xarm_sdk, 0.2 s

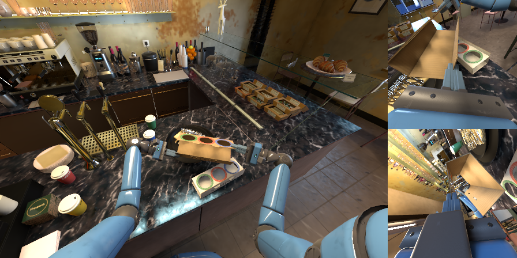R 551 -247 1156, 52 85 -8, -38 14 -91, 1. L 569 47 1095, -6 -91 -41, -90 23 -37, 1. Base. Head -5 43. Camera 113 -7 1716, 72 -6 -69, -8 -100 0
right.set_servo_cartesian([551.4, -246.6, 1156.0, -95.1, 23.5, -33.3])
right.set_gripper_position(13)
left.set_servo_cartesian([568.8, 46.8, 1094.7, -138.0, -56.9, -141.0])
left.set_gripper_position(10)
base.move(0.0, 0.0, 0.0)
head.move(-4.6, 43.5)

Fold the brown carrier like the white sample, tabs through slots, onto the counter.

right.set_servo_cartesian([546.4, -248.3, 1139.3, -93.3, 18.2, -32.6])
right.set_gripper_position(0)
left.set_servo_cartesian([566.0, 43.0, 1101.4, -144.9, -59.6, -134.6])
left.set_gripper_position(0)
base.move(-0.1, 0.0, 0.0)
